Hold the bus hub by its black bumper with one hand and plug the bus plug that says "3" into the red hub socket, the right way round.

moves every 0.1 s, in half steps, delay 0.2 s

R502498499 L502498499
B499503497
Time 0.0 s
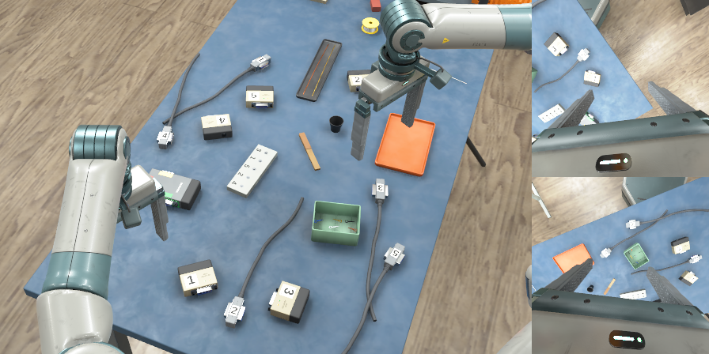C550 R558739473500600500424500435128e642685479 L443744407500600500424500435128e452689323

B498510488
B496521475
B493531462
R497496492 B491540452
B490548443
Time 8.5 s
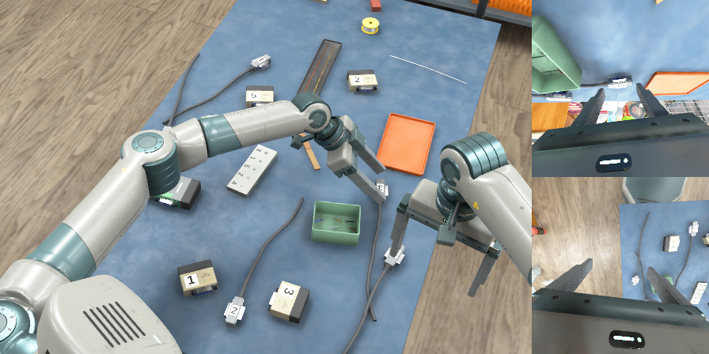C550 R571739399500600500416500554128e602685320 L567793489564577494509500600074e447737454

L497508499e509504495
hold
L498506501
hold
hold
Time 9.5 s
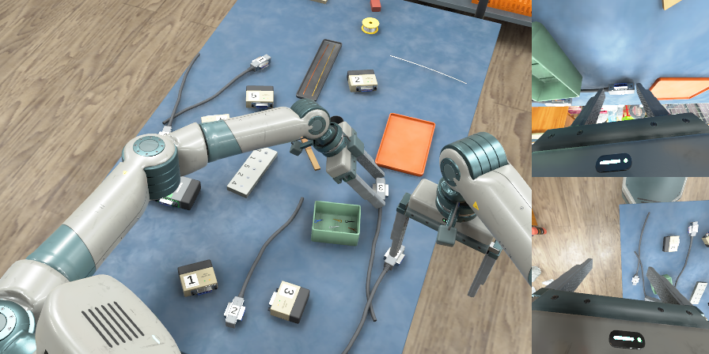C550 R571739399500600500416500554128e602685320 L567796489564576493509501600074e448739454

L494500500502500499500
hold
hold
L498498501500500500460
L498498501500500500460
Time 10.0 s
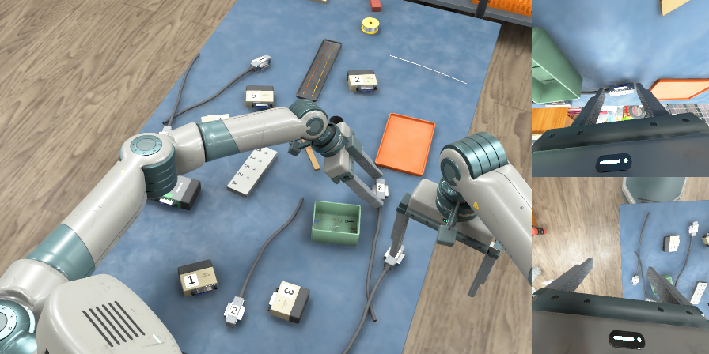C550 R571739399500600500416500554128e602684320 L566797489564577494509500600074e446739455

L497498499500500500460
L499498498500500500490
L499498498500500500490
L497498499500500500490
hold
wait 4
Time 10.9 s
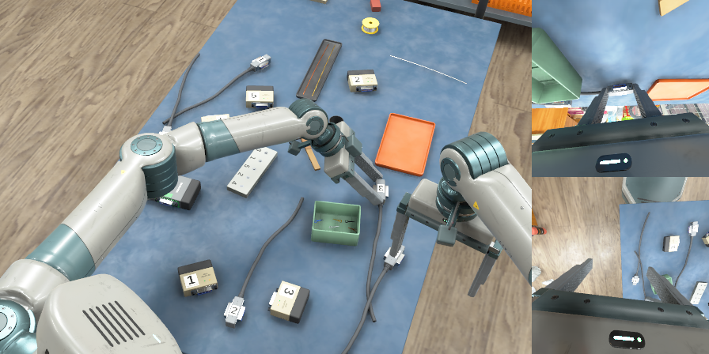C550 R571739399500600500416500554128e602684320 L566797489564577494509500600059e446739455

hold
L497490499
L499482503
L499466515
L501452527
L502444542
L503438550
L498424549
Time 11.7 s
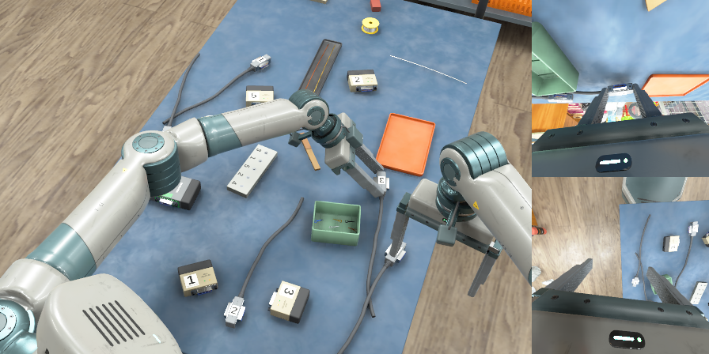C550 R571739399500600500416500554128e602684320 L566791492564577494509501600059e448737454

L494410538
L491394522
L487384511
L487394505
L487414500
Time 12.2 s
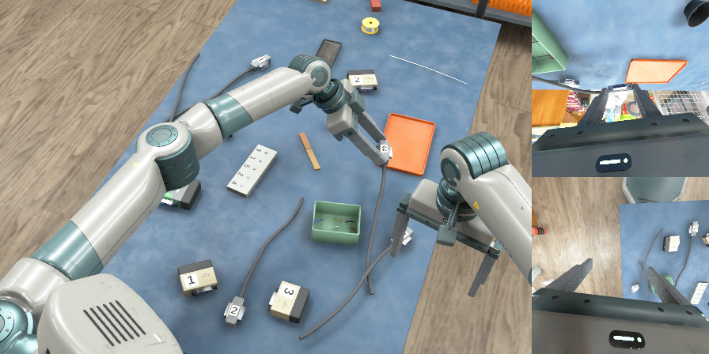C550 R571739399500600500416500554128e602684320 L566774501564577494509500600059e457728451

L491448499500500500500
hold
hold
hold
hold
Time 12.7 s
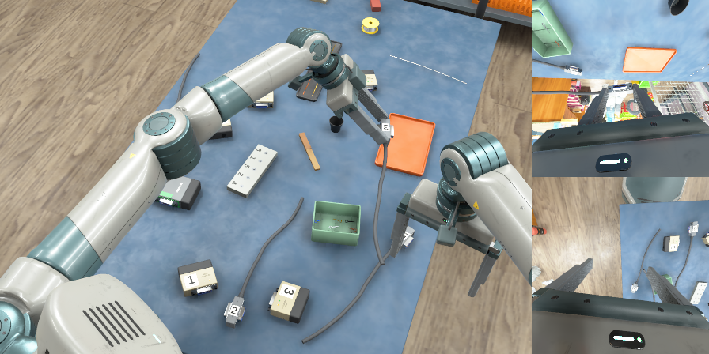C550 R571739399500600500416500554128e602684320 L565761502564577494509500600059e457719450

hold
L494496496e507494495
L494498494
hold
hold
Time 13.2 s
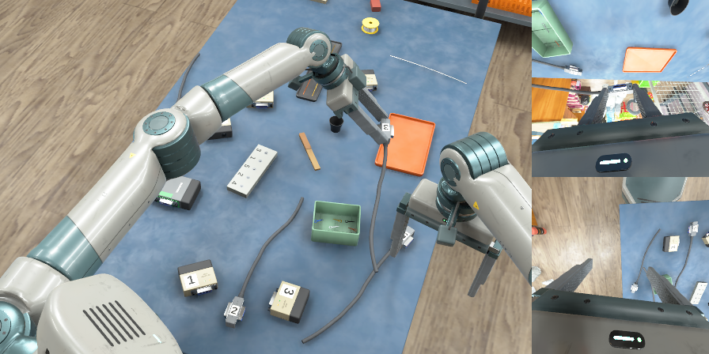C550 R571739399500600500416500554128e602684320 L565761502564577494509500600059e457719450

hold
hold
hold
hold
hold
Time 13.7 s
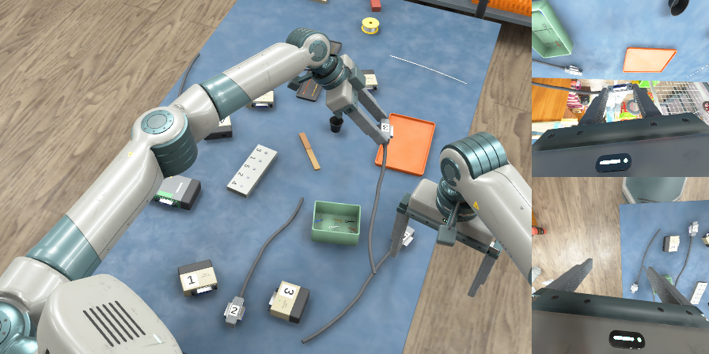C550 R571739399500600500416500554128e602685320 L564761502564577494509500600059e456719451

hold
R498504505500500500495 L480496496
R498510513500502500490 L460498495500502500500
R499522528 L427500496
R499532540500504500486 L398500493499506498500
R501542551 L375502493497506499500e359512545
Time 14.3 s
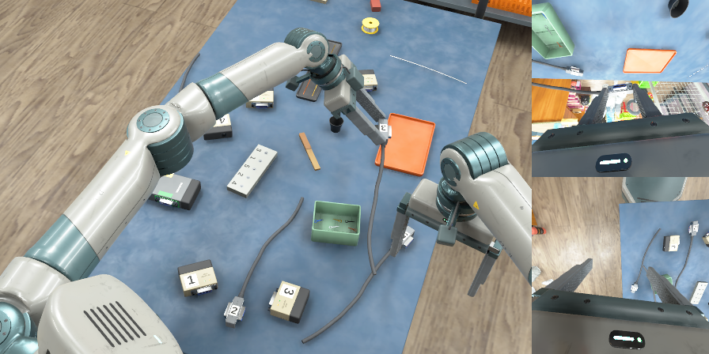C550 R572740400500600500416500554128e602685321 L562761501564577494509500600059e452719453

R501546557500504500486 L361502491497508499500
R501548559502504499500 L357502491498508501500
R501548559502504499495 L357502491498508501500
R503550558501504497500 L357502491498508501500
R503550558501504497495 L358502492498508501500
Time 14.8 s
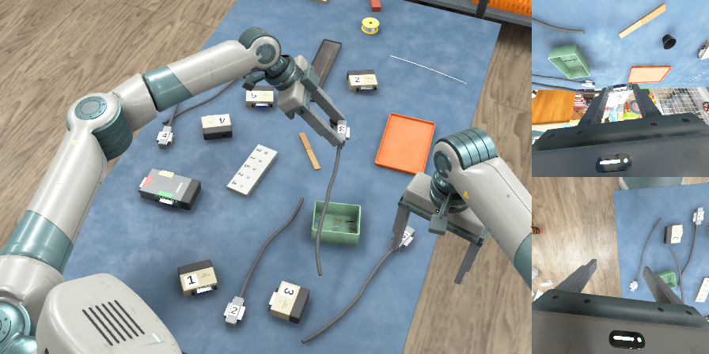C550 R572748410499600499417500556109e600689330 L538762501564576492513499599059e422721462

R503550558502504499500 L358502492498508501500e377512494
R503548558502506499496 L357502491498508501500e382510490
R503548558 L359502490498508501500e387510484
R503548558502504499495 L359502490498508501500e393510478
R503548558502504499500 L359504492498508501500e396510475
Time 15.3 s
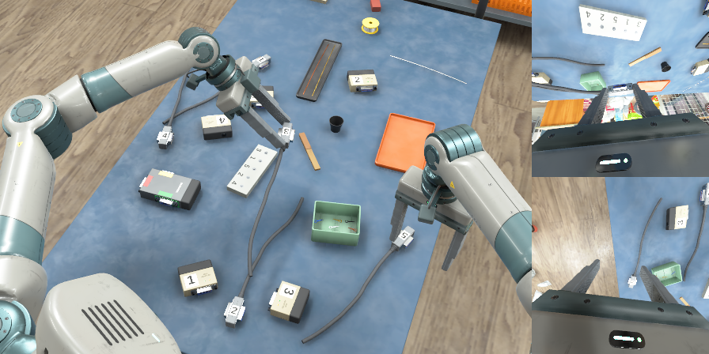C550 R573759423500600499419500559095e597695341 L508763499564576489518500598059e394724462

R505550557502504499495 L359504492500508500500
R505548557502506499500 L359502492500508500500
R505550557502504499495 L359502492
R505548557502504499500 L359502492498506501500
R505548557500504500496 L359502492498508501500
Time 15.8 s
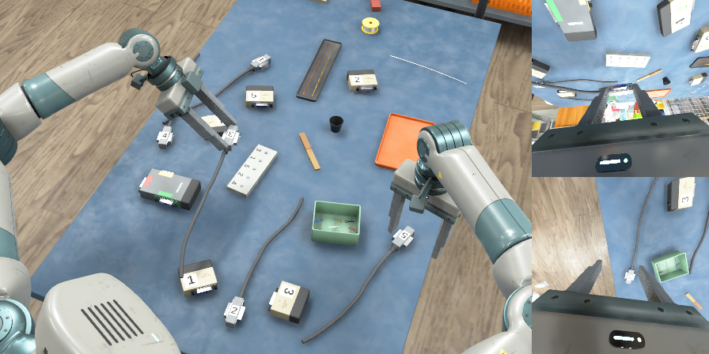C550 R574770436500600500421500562085e592701352 L479764498563576486522500597059e369726456

R505548557502504499500 L361502491e420498458
R505548557502504499495e455536558 L361502491501508502500
R505546556502504499500e451532555 L361502491501506502500
R503544550502504499495 L363502490500508500500
R503534539501504497500 L371510490498506501500
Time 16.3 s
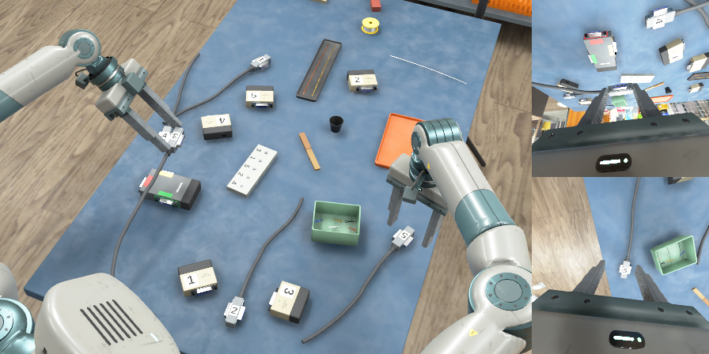C550 R575780449499600499423500564071e584709364 L449765497562576483527500596059e350727447

R504526528 L387520491498506501500
L417540493
R502504506 L447558495
L473560497501502502500
L490550497
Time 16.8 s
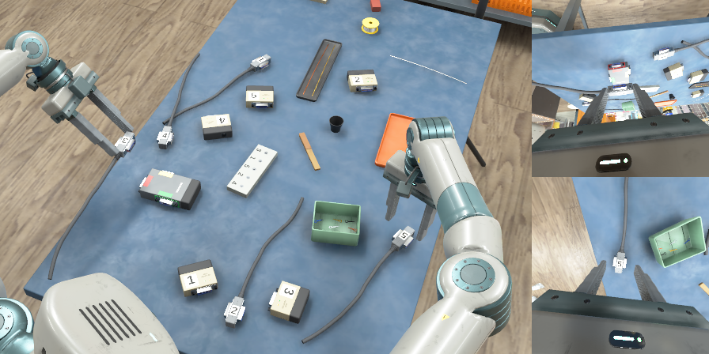C550 R575788457500600499425500566066e577714372 L423769496562576480531500595059e337727437

L497528497
hold
hold
hold
hold
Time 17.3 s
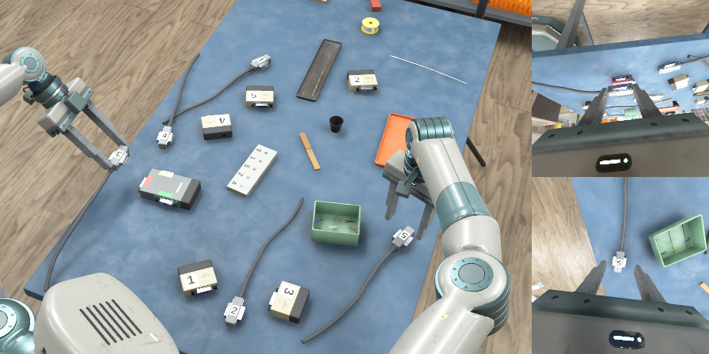C550 R575788458500600500425500566066e577714372 L420778496561577479532500595059e335729436

hold
R501498496
R502496493 L504496499
L506496498
hold
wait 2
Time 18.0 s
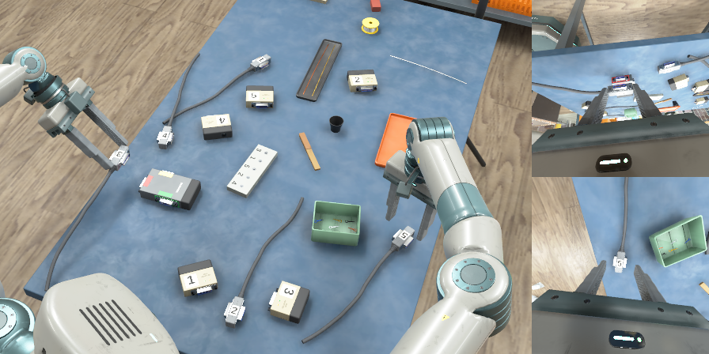C550 R576788457500600500425500566066e577714372 L420778496561577479532500595059e335730436

R499500496
R501512496
R501528496
R502544493500502500500
R502554493
R502548493
R501536496
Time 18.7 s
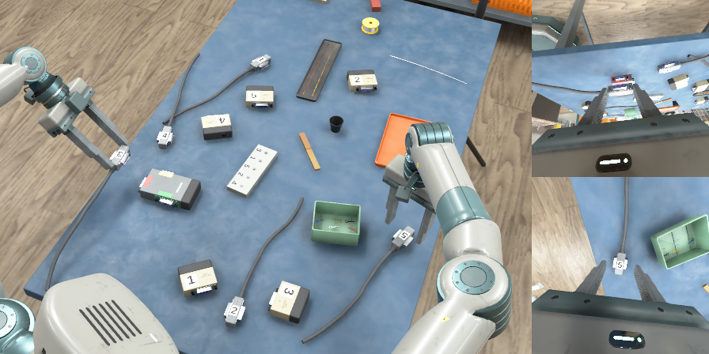C550 R576792457500600500425500566066e578716372 L420778496561577480532500595059e336730436

hold
hold
hold
R501498497501500502463
hold
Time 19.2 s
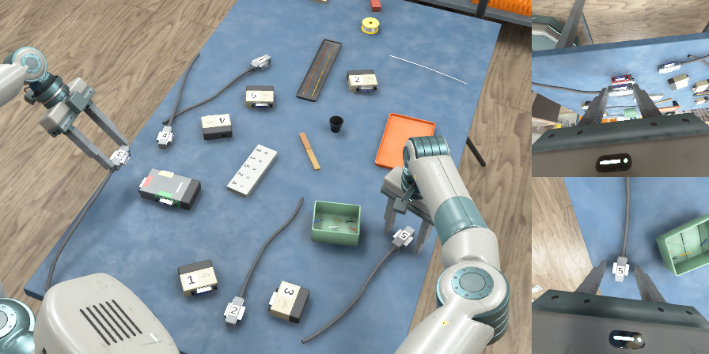C550 R576799456500600500425500566066e578720372 L421778496561577480532500595059e336730436

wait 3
R499500496500500500493
hold
hold
R499492496
R499482496
R497470491502496499500
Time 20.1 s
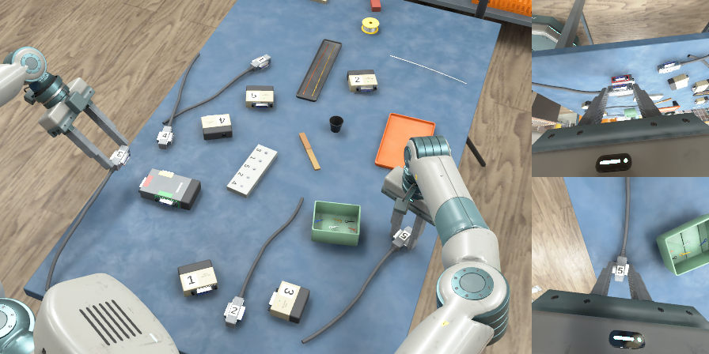C550 R576799456500600500425500566034e578720372 L420778496561577480532500595059e336730436

R493462481502492499500
R485466463500484500500
R478478448498478501500
R474494443498476501500
R475506447500476500500
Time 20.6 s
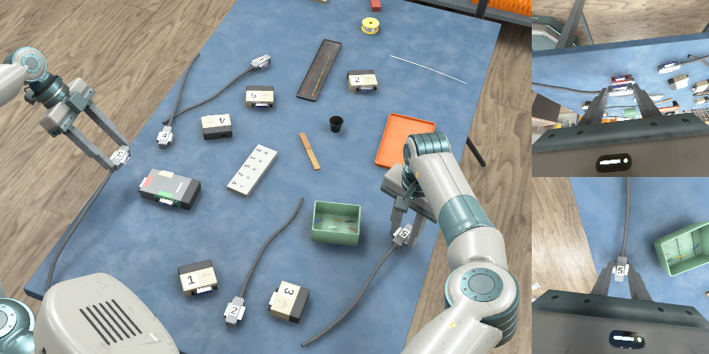C550 R575794454500600500423500563034e581716369 L420778496561577479532500595059e336730436

R482520462501484502504
R490528476499490503500
R496528489
R498520494500498500526
R499510498
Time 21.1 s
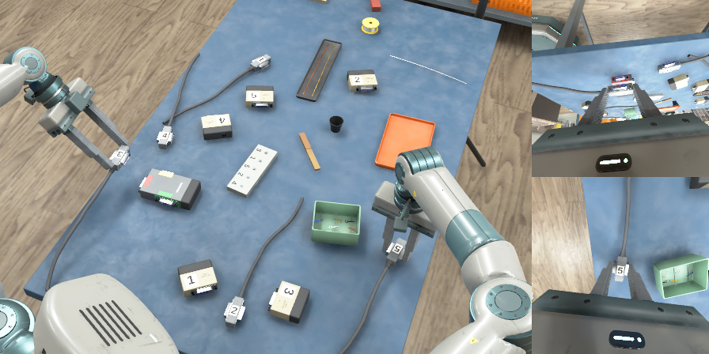C550 R570796445500600500414500552034e587716362 L420778496561577480532500595059e336730436

hold
R501500497500500500500
hold
hold
hold
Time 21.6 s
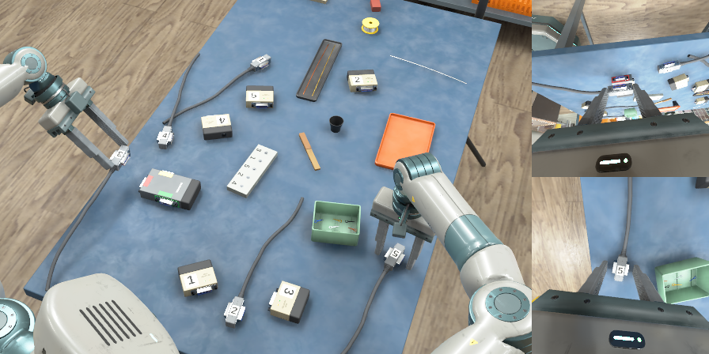C550 R570799445500600500414500551060e588717362 L421778496561577480532500595059e336730436

R499486496
R497468497
R490440501
R479416505500500500503
R457404515499502503500
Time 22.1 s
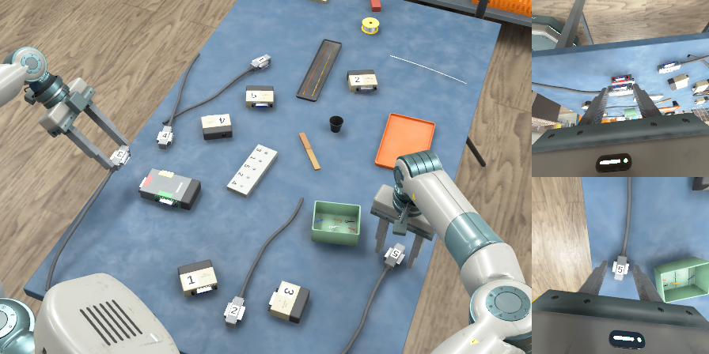C550 R570796445500600500414500551060e588716362 L421778496561577479532500595059e336730436

R433408521498508505504e457452534
R409432530495518510500
R389456534493530517504
R373484538491540524500 L501498497
R366500540489546529504
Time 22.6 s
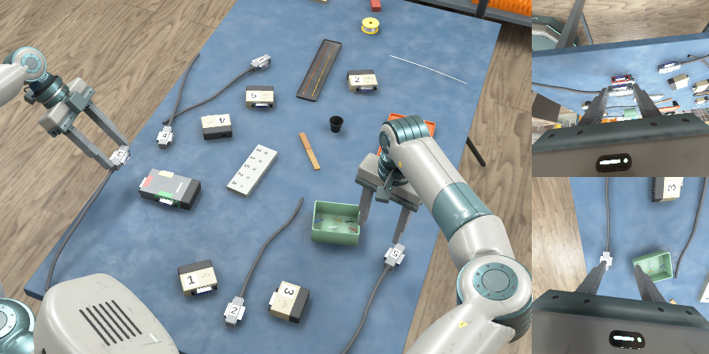C550 R557779449496600498417498556071e582707366 L420778496561577480532500595059e336729436

R360510540490550531500
R358510543490550531503
R356510544490552533500e439534549
R356510544488552534504
R359510545488552534500
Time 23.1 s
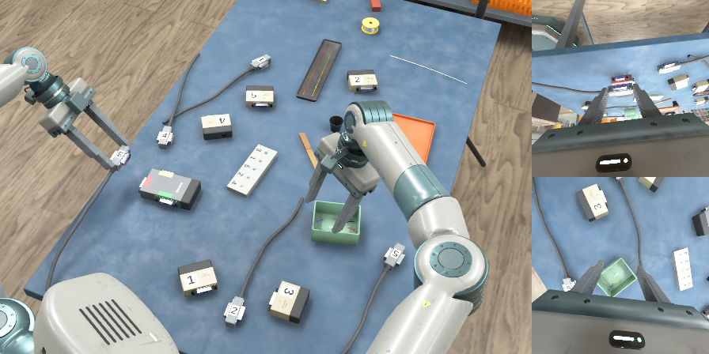C550 R528779459475597496443489581078e569712378 L421778496561577480532500595059e336730436

R360510547490552533504
R360508549490552533500
R360508547490552533504
R360506549490552533500
R362506548490552533503
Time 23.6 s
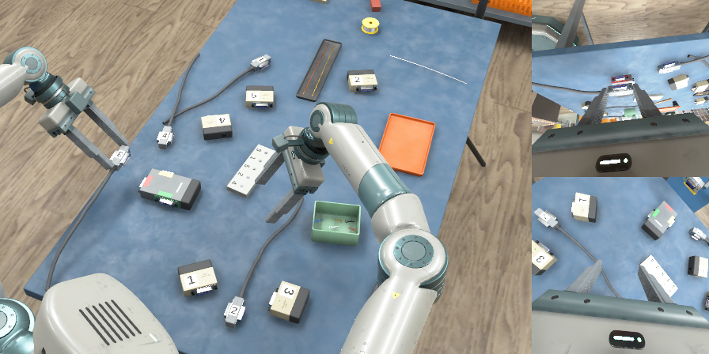C550 R498782469452588502481488597090e558719386 L421778496561577480532500595059e336730436

R365506549490552533500
R370508547490550531500e448534522
R389504541492542526500 Le503496503
R413504530495534521500
R447500518498520513500
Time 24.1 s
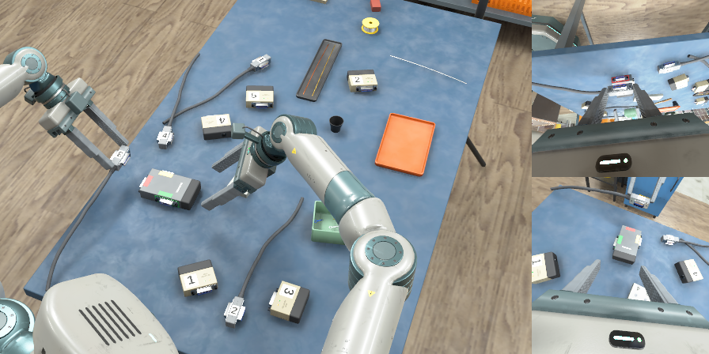C550 R470784480436575516520496598093e548727391 L421778496561577480532500595059e336730436

hold
R494496502501504504500
hold
hold
R501498496
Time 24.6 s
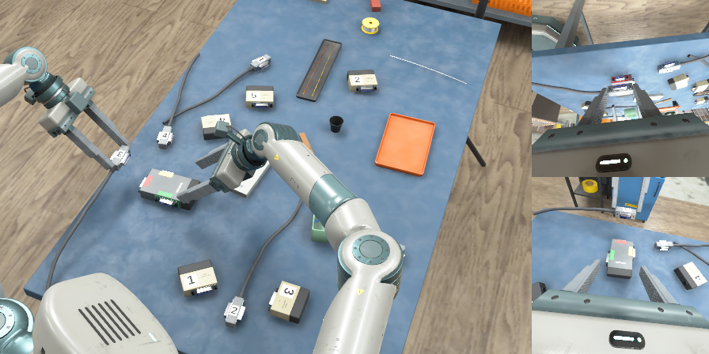C550 R461784484433571522531500595093e543729392 L421778496561577480532500595059e336729436

hold
hold
R501506497 L505514496
R499514498 L508532493
R497526497500498500500 L516560490500498500500
R497534497 L519576489
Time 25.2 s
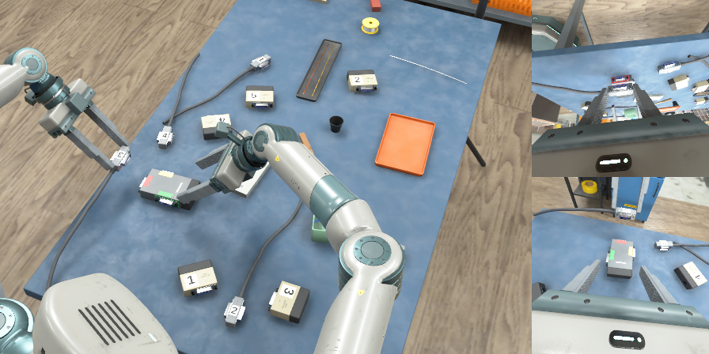C550 R461785484433571522532500595093e544729392 L421780496561577480532500595059e336729436

R499536496 L518574490
R499532496 L512560492
R501530496 L506540494
R501528496 L502526495
R501524497 L501512497
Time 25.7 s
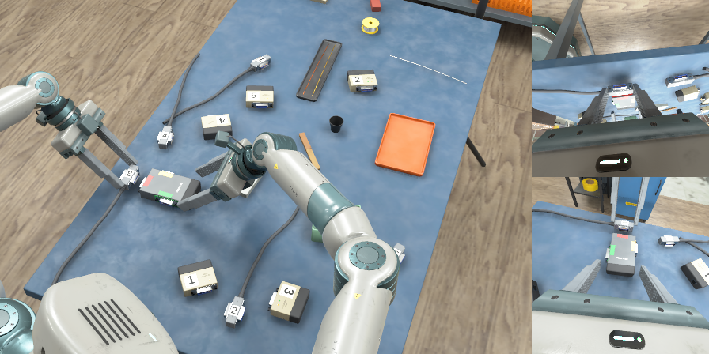C550 R460792484432571522531500595093e543734392 L424794494561577480531500595059e336733437

R501518497 L501504497
hold
hold
hold
hold
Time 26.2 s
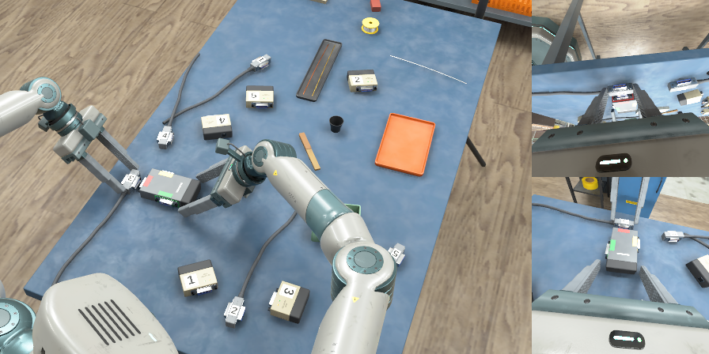C550 R460797484433571522531500595093e542737392 L424797494561577480531500595059e336734437

R499498496500500500460 L501500497
R499498496500500500460 L501502497
R499498496500500500460
R501498497500500500490
R501498497500500500490
R501498497500500500490
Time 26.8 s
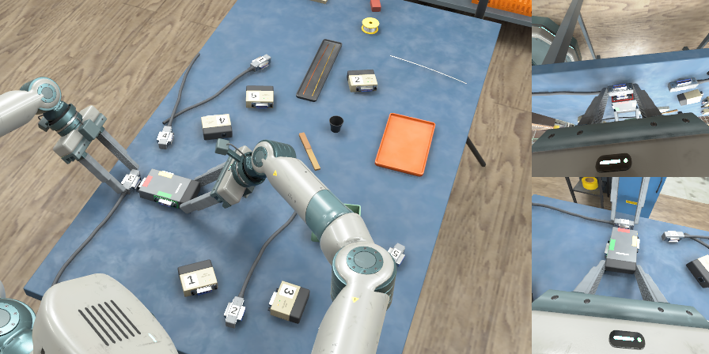C550 R460797484433571522531500595070e542738392 L424797494561576480531500595059e337734437

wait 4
L503500497
L503498497
L508496497500502500500
L509492497
L509490497500502500500
L508490497
hold
hold
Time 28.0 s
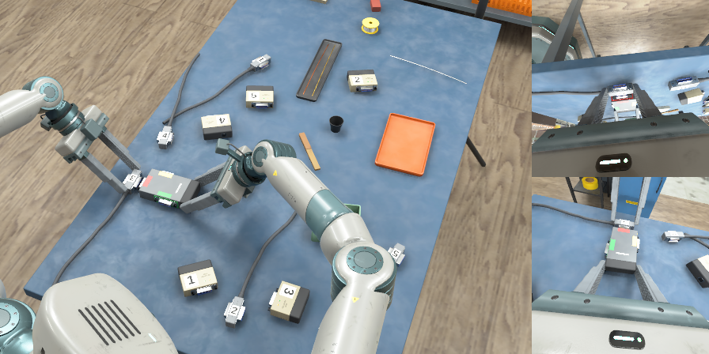C550 R460797484433571522531500595070e542738392 L425796494561576479532501595059e337734437

L501496497
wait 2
L503496497
L505496496
L509496495
L511496494502502499500
L513496494
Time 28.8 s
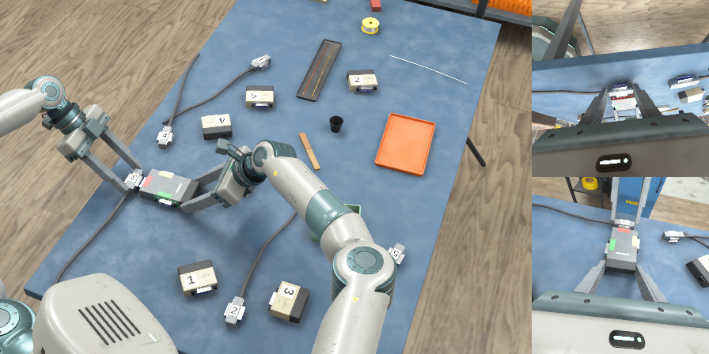C550 R460797484433571522531500595070e542738392 L426796494561576479532500595059e338734438

L514496493
L514496493500500500500
L514496493
hold
hold
